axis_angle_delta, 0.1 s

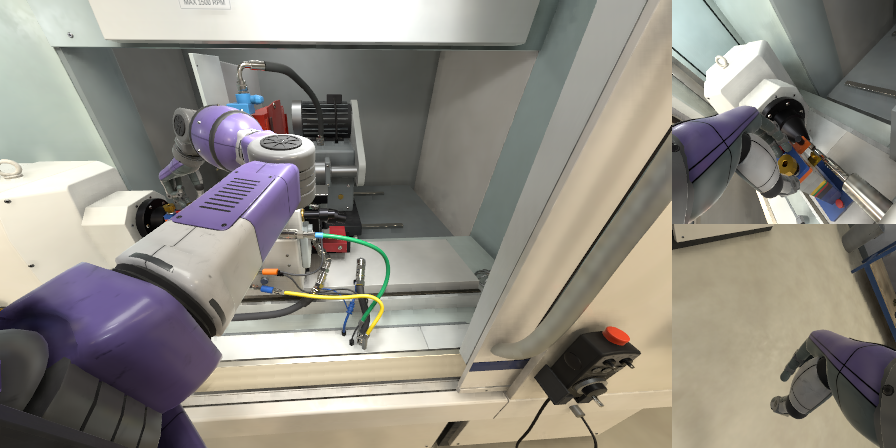R 60 -372 640, -48 4 -88, 68 -62 -40, 13, tips 14 27 125, 15 67 125, 6 44 74, -10 40 66. L 278 703 1188, 0 -1 -100, 41 -91 1, 36, tips 16 -22 125, 24 -72 126, 7 -72 126, -10 -41 65. Base. Head 37 31. Camera 74 54 1458, 68 52 -52, 60 -80 0

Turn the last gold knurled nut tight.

right position: 0.0 0.0 0.0; thumb: 0.0 0.1 0.0; index: 0.0 0.0 0.0; middle: 0.0 0.0 0.0; ring: 0.0 0.0 0.0
left position: -0.1 0.0 0.0; rotation: 0.02 0.02 1.00 18.0; gripper: 3.6; thumb: 0.0 0.0 0.0; index: 0.0 -0.1 0.0; middle: 0.0 -0.1 0.0; ring: 0.0 0.0 -0.1
base: 0.0 0.0 0.0
